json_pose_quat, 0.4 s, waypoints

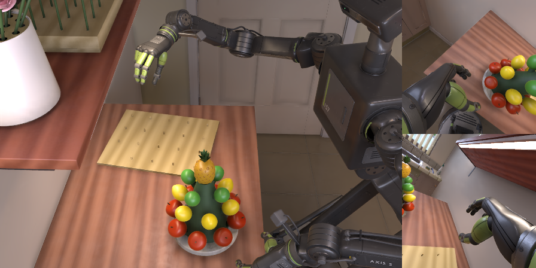R 612 -199 295, 38 43 -82, 53 63 57, 58, tips 15 10 124, 23 83 126, 6 83 126, -10 41 66, -22 39 59. L 412 312 108, 12 -78 -61, -73 -48 48, 74, tips 15 -2 125, 24 -91 126, 6 -91 125, -10 -40 66, -22 -39 60. Base. Camera 623 878 1015, -11 -74 -66, -99 17 -2
{"right": {"position": [0.612, -0.199, 0.295], "rotation": [0.107, 0.330, 0.895, 0.279], "gripper": 0.058, "thumb": [0.015, 0.010, 0.124], "index": [0.023, 0.083, 0.126], "middle": [0.006, 0.083, 0.126], "ring": [-0.010, 0.041, 0.066], "little": [-0.022, 0.039, 0.059]}, "left": {"position": [0.412, 0.312, 0.108], "rotation": [0.379, 0.832, -0.338, 0.224], "gripper": 0.074, "thumb": [0.015, -0.002, 0.125], "index": [0.024, -0.091, 0.126], "middle": [0.006, -0.091, 0.125], "ring": [-0.010, -0.040, 0.066], "little": [-0.022, -0.039, 0.060]}, "base": [0.000, 0.000, 0.000]}

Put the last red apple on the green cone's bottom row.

{"done": true}
